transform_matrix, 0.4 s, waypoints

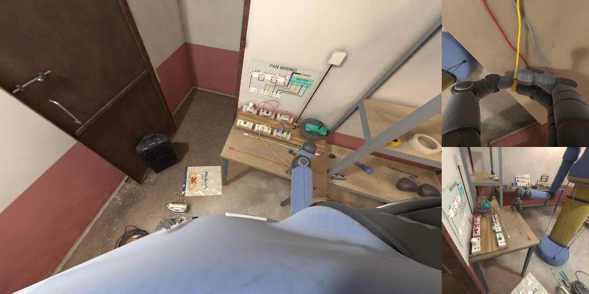R 483 -529 809, -4 -8 -100, 44 -90 6, 3, tips 0 -14 158, 15 10 160, -15 12 160. Base. Camera 122 -12 1735, 53 -4 -84, -8 -100 0
matrix: 0.896 0.441 -0.039 0.483 0.437 -0.895 -0.085 -0.529 -0.072 0.059 -0.996 0.809; gripper: 0.003; thumb: 0.000 -0.014 0.158; index: 0.015 0.010 0.160; middle: -0.015 0.012 0.160
base: 0.000 0.000 0.000

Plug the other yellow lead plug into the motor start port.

matrix: 0.897 0.441 -0.040 0.483 0.437 -0.896 -0.084 -0.530 -0.073 0.058 -0.996 0.813; gripper: 0.000; thumb: 0.000 -0.008 0.155; index: 0.015 0.005 0.158; middle: -0.015 0.006 0.157
